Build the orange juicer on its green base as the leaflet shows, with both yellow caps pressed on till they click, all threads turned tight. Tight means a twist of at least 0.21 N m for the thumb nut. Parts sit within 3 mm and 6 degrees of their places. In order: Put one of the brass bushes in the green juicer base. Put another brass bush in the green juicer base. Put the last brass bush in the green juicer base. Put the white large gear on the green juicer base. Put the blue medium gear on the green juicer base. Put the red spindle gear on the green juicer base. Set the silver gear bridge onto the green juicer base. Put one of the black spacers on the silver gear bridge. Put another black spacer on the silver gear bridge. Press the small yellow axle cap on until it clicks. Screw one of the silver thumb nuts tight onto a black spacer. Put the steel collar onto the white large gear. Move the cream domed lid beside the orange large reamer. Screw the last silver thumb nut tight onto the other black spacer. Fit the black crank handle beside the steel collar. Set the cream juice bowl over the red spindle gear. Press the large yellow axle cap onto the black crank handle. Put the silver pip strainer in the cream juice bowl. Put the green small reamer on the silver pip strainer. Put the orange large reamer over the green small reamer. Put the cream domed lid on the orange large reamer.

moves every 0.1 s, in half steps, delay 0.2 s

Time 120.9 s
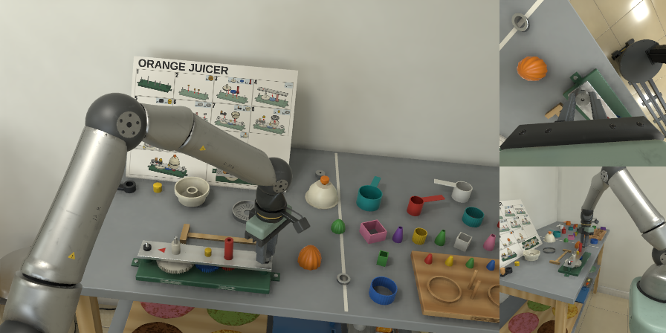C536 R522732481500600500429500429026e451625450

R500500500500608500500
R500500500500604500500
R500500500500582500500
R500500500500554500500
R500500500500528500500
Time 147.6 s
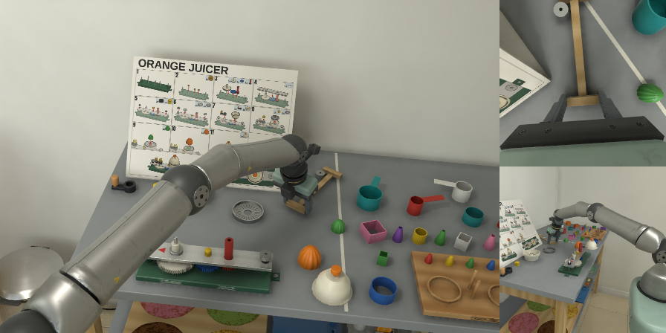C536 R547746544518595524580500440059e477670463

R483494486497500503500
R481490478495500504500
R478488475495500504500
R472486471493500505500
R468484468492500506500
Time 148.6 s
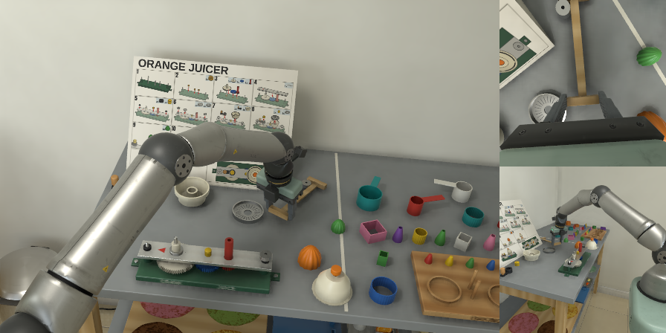C536 R533740530512598516580500440059e469650460

R461482461491500509500
R462488460493500505500
R462492460
R461496461498500501500e470460483
R462500460e473464484
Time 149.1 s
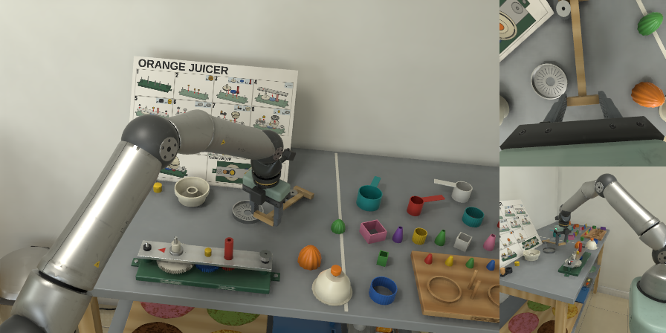C536 R522736519507599509580500440059e464638455

R466500463e478468481
R469500465e481472482
R471500469
R475500474
R480500478
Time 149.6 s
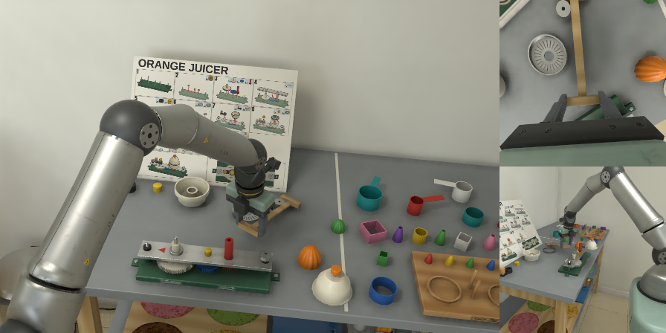C536 R513736509507599509580500440059e457628450

R484500483
R491498491
R497500497
hold
hold
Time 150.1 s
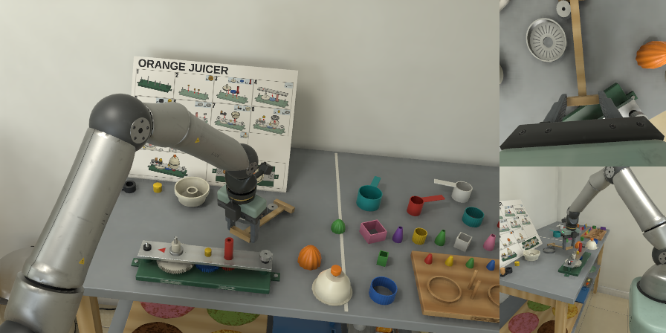C536 R509736504507599509580500440059e454624447

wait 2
R507498501
R513496501
R509486500
R503474501
R500466500
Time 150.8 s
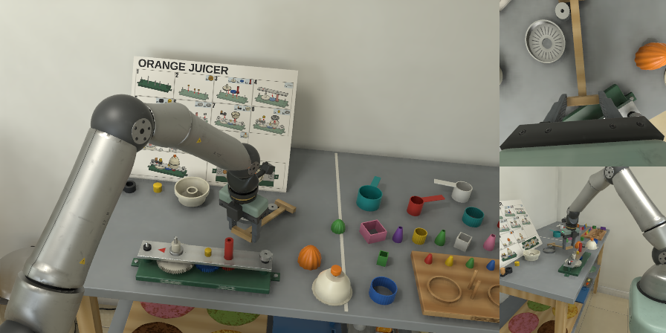C536 R510735504507599508580500440059e454624447

R498468501
R488478503502508499500
R475492509504520498500
R450500516506540493500
R426502522507560490500
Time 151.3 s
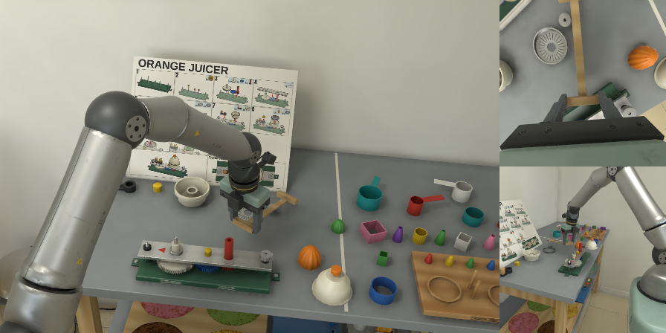C536 R509728504507599509579500438059e452621444

R407514526508576488500
R398532528506584484500
R401552524503580483500
R415564520502568486500
R443554514502548490500
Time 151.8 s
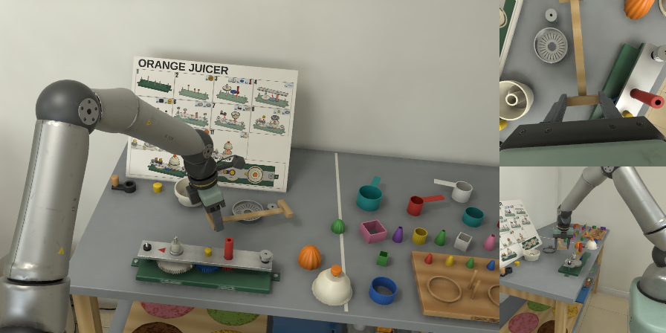C536 R488732510522597506530500405059e429621451

R466536508501528493500
R484528503501514497500
R494526501
R500516500
hold
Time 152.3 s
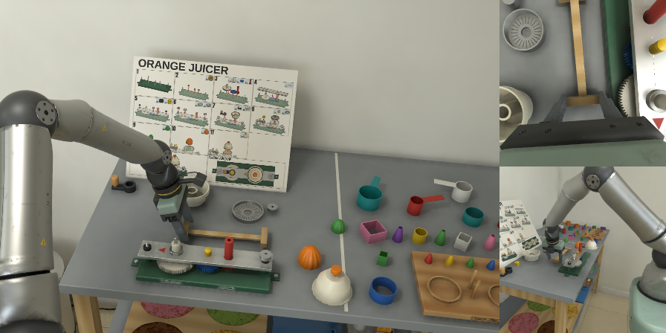C536 R474744513531595497490500401059e410632461

hold
R500502500500500500513
hold
hold
hold
